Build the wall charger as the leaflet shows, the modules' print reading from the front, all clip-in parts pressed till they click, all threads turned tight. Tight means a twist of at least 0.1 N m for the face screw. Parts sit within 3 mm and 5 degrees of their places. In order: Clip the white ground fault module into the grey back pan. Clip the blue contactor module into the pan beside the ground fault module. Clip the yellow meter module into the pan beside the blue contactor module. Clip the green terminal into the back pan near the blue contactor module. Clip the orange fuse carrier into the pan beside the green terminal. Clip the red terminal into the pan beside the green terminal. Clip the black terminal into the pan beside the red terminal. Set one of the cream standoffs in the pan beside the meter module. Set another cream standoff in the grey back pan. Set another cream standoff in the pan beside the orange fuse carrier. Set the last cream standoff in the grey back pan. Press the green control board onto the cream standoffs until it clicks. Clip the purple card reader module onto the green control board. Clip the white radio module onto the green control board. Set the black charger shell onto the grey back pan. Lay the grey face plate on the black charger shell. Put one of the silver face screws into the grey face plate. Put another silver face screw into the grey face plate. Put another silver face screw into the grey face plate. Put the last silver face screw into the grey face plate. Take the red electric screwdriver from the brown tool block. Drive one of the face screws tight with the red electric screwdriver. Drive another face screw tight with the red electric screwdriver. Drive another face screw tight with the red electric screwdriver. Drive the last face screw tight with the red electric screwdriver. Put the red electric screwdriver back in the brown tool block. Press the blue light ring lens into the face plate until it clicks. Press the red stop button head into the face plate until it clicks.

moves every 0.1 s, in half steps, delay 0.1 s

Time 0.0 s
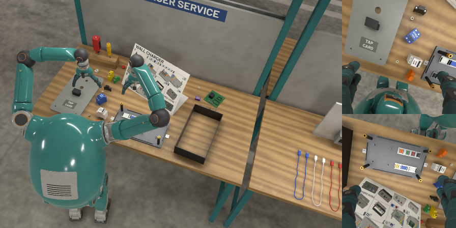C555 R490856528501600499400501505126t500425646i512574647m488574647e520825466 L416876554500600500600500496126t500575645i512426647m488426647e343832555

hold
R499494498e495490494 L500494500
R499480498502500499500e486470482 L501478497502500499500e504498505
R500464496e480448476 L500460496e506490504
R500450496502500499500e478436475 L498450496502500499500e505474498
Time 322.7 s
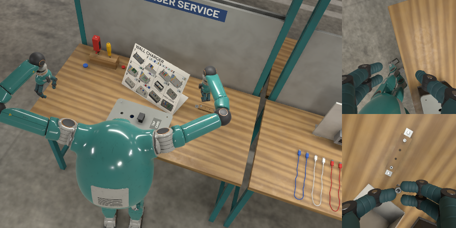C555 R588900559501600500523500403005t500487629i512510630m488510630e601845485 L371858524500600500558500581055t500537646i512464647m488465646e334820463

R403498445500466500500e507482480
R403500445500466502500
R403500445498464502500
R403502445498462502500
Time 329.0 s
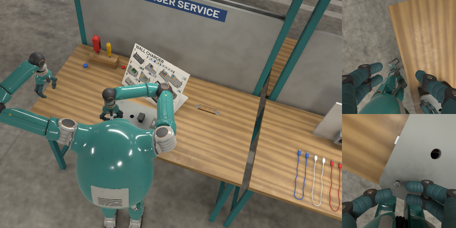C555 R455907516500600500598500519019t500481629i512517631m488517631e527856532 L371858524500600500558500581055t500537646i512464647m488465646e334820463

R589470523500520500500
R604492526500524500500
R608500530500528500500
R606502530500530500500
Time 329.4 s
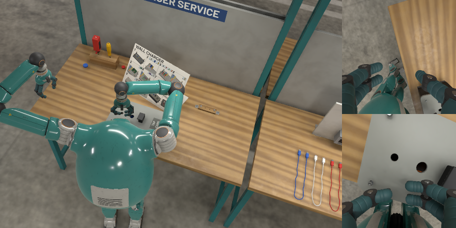C555 R473900521500600500600500505019t500481629i512517631m488517631e546852530 L371858524500600500558500581055t500537646i512464647m488465646e334820463

R606502528500532500500
R606502528498534498500
R606502530498534498500
R606502530500536500500
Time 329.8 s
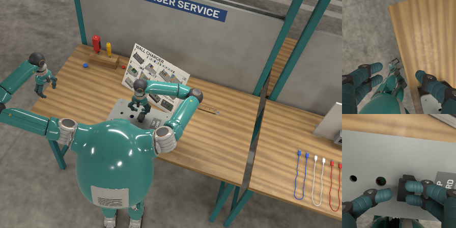C555 R496900528500600500598500481019t500481629i512517631m488517631e570852520 L371858524500600500558500581055t500537646i512464647m488465646e334820463

R606502528500538500500
R606504528500538498500
R604502530500540498500
R606502530500540500500
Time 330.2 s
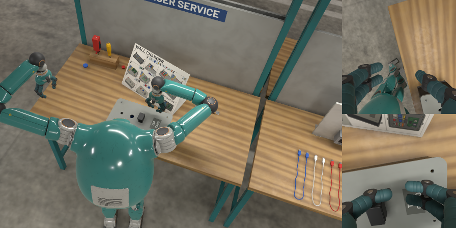C555 R520901534500600500589500454019t500481629i512517631m488517631e588850505 L371858524500600500558500581055t500537646i512464647m488465646e334820463

R606502528502540500500
R606502528502540500500e537476438
R606502530500540500500e527476446
R608502530500540498500
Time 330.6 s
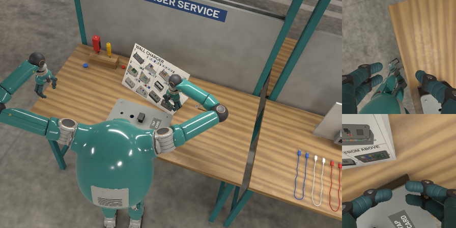C555 R543901540499600500570501429019t500481629i512517631m488517631e598846490 L371858524500600500558500581055t500537646i512464647m488465646e334820463

R606502528500540498500
R606504528500538500500
R606502528500538500500
R606502528500536498500
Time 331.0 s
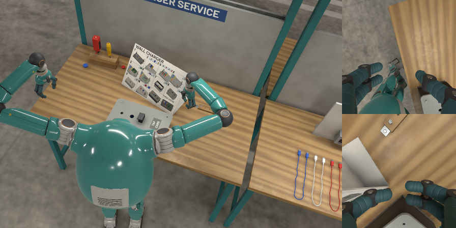C555 R567902547499600500546500411019t500481629i512517631m488517631e602843481 L371858524500600500558500581055t500537646i512464647m488465646e334820463

R606502528500534498500
R606504530502532500500
R604506530502530500500
R598522527500530498500
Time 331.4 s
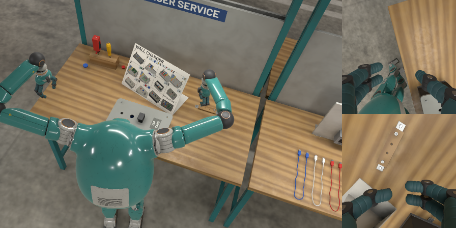C555 R590902553499600500521500402019t500481629i512517631m488517631e603843480 L371858524500600500558500581055t500537646i512464647m488465646e334820463

R587546523500528498500
R567566518500522498500
R539576512502518498500
R516570507502512498500
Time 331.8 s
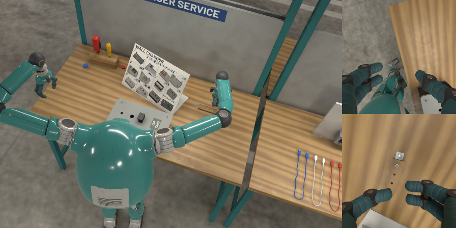C555 R609911559499600500500500400019t500481629i512517631m488517631e601849485 L371858524500600500558500581055t500537646i512464647m488465646e334820463

R504550502500506498500
R500526500
R500510500
hold
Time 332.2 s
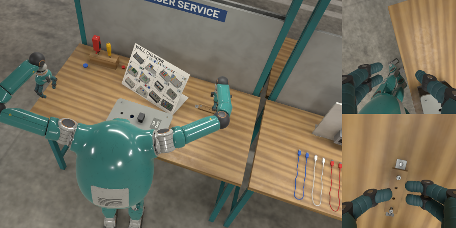C555 R611922559500600500494500400019t500481629i512517631m488517631e600854486 L371858524500600500558500581055t500537646i512464647m488465646e334820463

R498500500
hold
R500500500
R500508500
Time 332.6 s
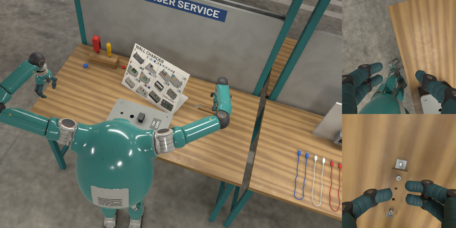C555 R611923559500600500495500400019t500481629i512517631m488517631e600854486 L371858524500600500558500581055t500537646i512464647m488465646e334820463

R500520500
R500534500
R500546500
R500546500
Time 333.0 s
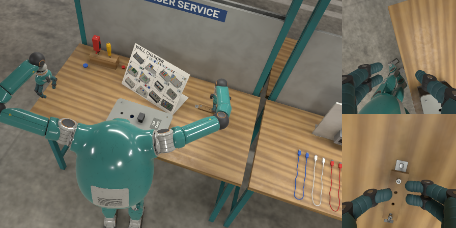C555 R611928559500600500495500400019t500481629i512517631m488517631e600856487 L371858524500600500558500581055t500537646i512464647m488465646e334820463

R500532500
R500518500
hold
hold
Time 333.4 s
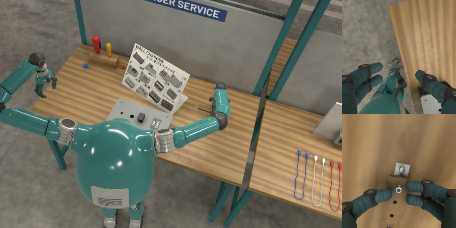C555 R611934559500600500495500400019t500481629i512517631m488517631e599859488 L371858524500600500558500581055t500537646i512464647m488465646e334820463

hold
Rt500506500i500495500m500495500
hold
R502500502i500495500m500495500
Rt500503500i500495500m500495500
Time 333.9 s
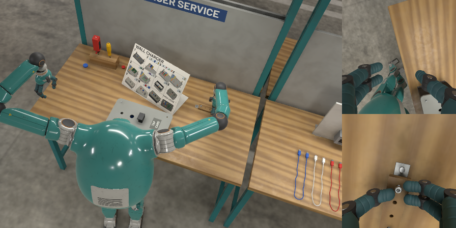C555 R611934559500600500495500400010t500486629i512513631m488514631e599859488 L371858524500600500558500581055t500537646i512464647m488465646e334820463

Rt500503500
Rt500499500i500499500m500499500
Rt500499499m500500499
Rt500500499i500498499m500499499
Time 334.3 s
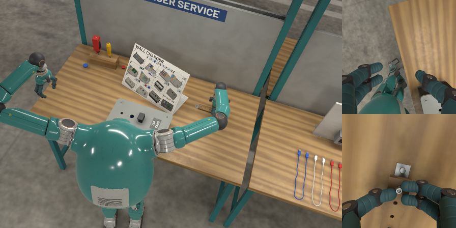C555 R611934560500600500495500400006t500487629i512511631m488510631e599859488 L371858524500600500558500581055t500537646i512464647m488465646e334820463

hold
hold
hold
Rt500501500
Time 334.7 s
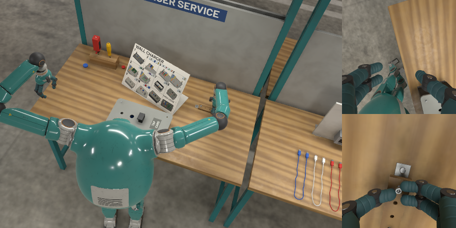C555 R611934560500600500495500400005t500487629i512510630m488509630e599859488 L371858524500600500558500581055t500537646i512464647m488465646e334820463

hold
hold
R500484498
R500466498
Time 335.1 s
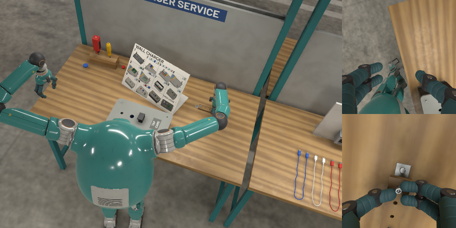C555 R611934560500600500495500400005t500487629i512510630m488509630e599859488 L371858524500600500558500581055t500537646i512464647m488465646e334820463

R500450500
R500446500
R500456500500498502500
R500472500
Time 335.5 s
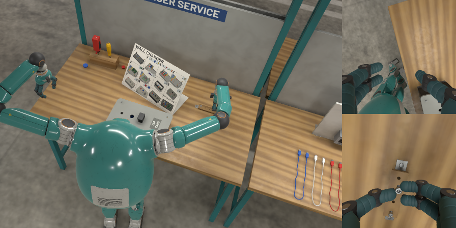C555 R611924559500600500495500400005t500487629i512510630m488509630e600855486 L371858524500600500558500581055t500537646i512464647m488465646e334820463

R500486502500500500500
hold
hold
hold
B498498500
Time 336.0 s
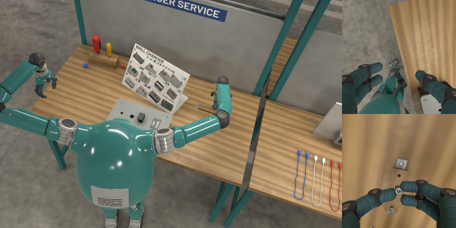C555 R611921560500600500495500400005t500487629i512510630m488509630e601853486 L371858524500600500558500581055t500537646i512464647m488465646e334820463

B493492500
B486484499
B480477499
B475472499
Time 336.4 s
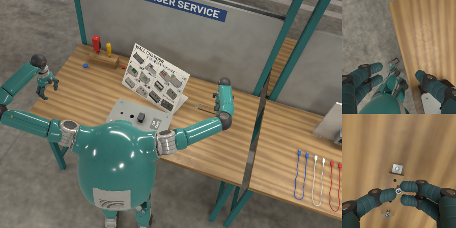C555 R615921555500600500495500400005t500487629i512510630m488509630e604853483 L375858520500600500558500581055t500537646i512464647m488465646e337820460

B473470499
B475471499
B478475499
R498500502 B483481499
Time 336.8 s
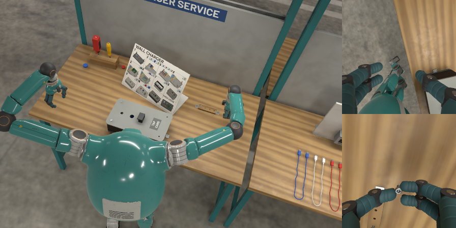C555 R628921542500600500495500400005t500487629i512510630m488509630e616853471 L388857508500600500559500581055t500537646i512464647m488465646e349820449

B490489500
hold
hold
hold
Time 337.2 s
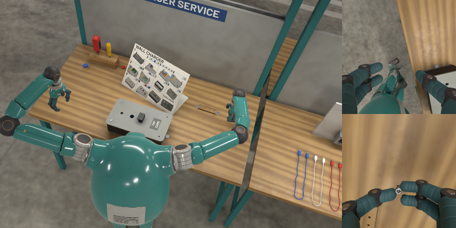C555 R632921538499600500495500400005t500487629i512510630m488509630e621853465 L392857504500600500559500581055t500537646i512464647m488465646e354820443

hold
hold
hold
hold
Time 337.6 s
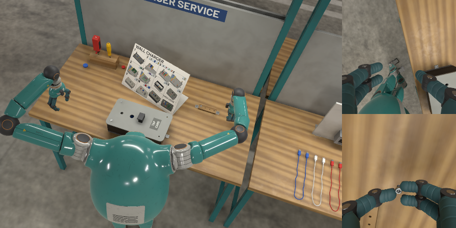C555 R632921539500600500495500400005t500487629i512510630m488509630e621853465 L392857504500600500559500581055t500537646i512464647m488465646e354820444

hold
hold
hold
R484498493500496500500
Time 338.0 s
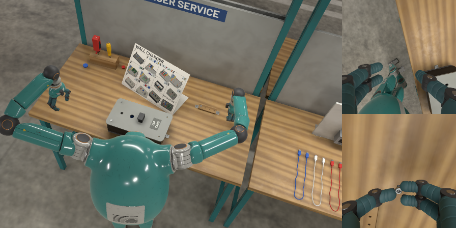C555 R632921539500600500495500400005t500487629i512510630m488509630e621853465 L392858504500600500559500581055t500537646i512464647m488465646e354820444

R461494484500490500500t500501499i500499500
R438490474500480500500
R418488467500470500500
R407486462500464500500
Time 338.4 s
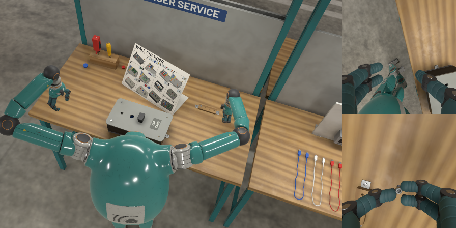C555 R622919534500600500506500400005t500488629i512510631m488509630e623851461 L392858504500600500559500581055t500537646i512464647m488465646e354820444

R403486460500458500500
R403486460498454502500
R403486460498450502500
R403486460500446500500
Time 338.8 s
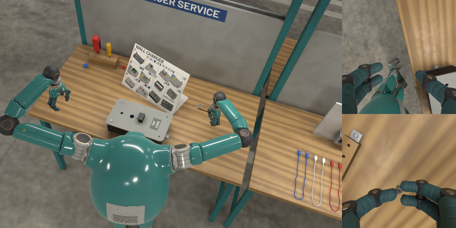C555 R601916525500600500538500408005t500488629i512510631m488509630e625847456 L392858504500600500559500581055t500537646i512464647m488465646e354820444

R403486460500444500500
R401486460498444502500
R403486460498444502500
R403486460500444500500
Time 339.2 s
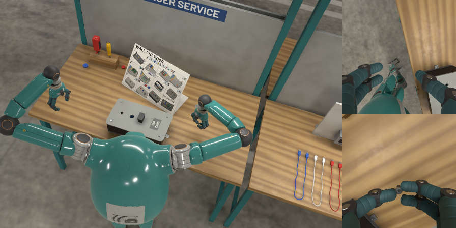C555 R579913516500600500573500432005t500488629i512510631m488509630e625846457 L392858504500600500559500581055t500537646i512464647m488465646e354820444

R403486460500444500500
R403486460498444500500e479512549
R403486460498446500500
R403486460500450502500
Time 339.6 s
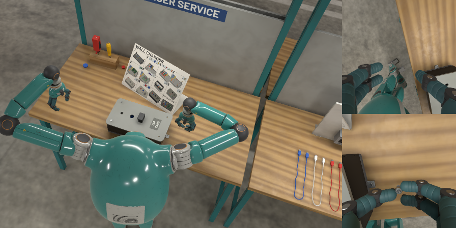C555 R558910507501600500595499469005t500488629i512510631m488509630e621849465 L392857504500600500559500581055t500537646i512464647m488465646e354820444

R401488460498452502500
R403486460498456500500
R405486460500460500500
R414492463500468500500
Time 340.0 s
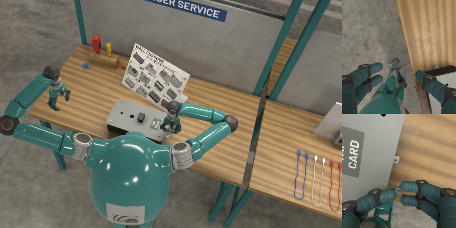C555 R537907498501600500600499504005t500488629i512510631m488509630e611854481 L392858504500600500559500581055t500537646i512464647m488465646e354820444

R430500470498478500500
R457510483498486502500
R482520493
R496514498
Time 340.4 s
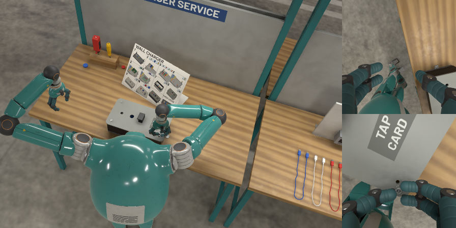C555 R524908493500600500598500519005t500488629i512510631m488509630e598858494 L392858504500600500559500581055t500537646i512464647m488465646e354820444

hold
hold
R500508500
R500514498
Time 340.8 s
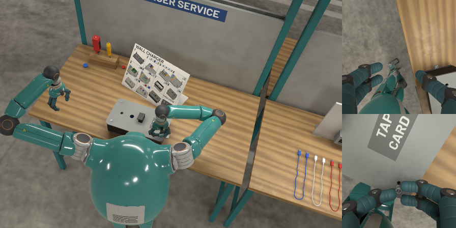C555 R524909493500600500598500519005t500488629i512510631m488509630e598859494 L392858504500600500559500581055t500537646i512464647m488465646e354820444

hold
R500502500
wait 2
R498502500
hold
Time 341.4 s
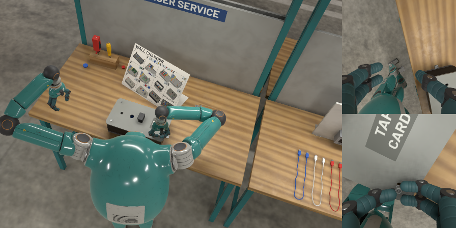C555 R524911492500600500598500519005t500488629i512510631m488509630e598861493 L392858504500600500559500581055t500537646i512464647m488465646e354820444

R500506502
R500508502
R500508500
R500506500
